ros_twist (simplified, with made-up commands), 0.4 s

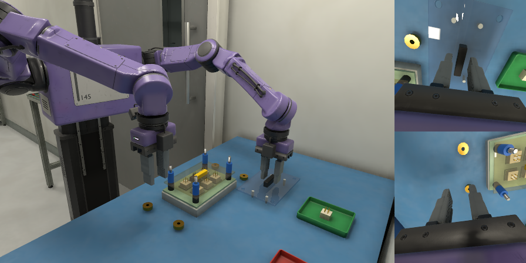R 565 -71 137, 0 0 -100, -15 99 0, 33. L 663 268 53, 0 0 -100, 99 16 0, 30. Base. Camera 1048 -372 457, -70 62 -35, 66 75 1

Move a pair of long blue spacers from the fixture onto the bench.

right_twist: {linear: {x: 0.031, y: 0.113, z: 0.001}, angular: {x: 0.00, y: 0.00, z: 0.00}}
right_gripper: {position: 0.033}
left_twist: {linear: {x: -0.067, y: -0.038, z: 0.159}, angular: {x: 0.00, y: -0.01, z: 1.22}}
left_gripper: {position: 0.030}
cmd_vel: {linear: {x: 0.000, y: 0.000}, angular: {z: 0.000}}
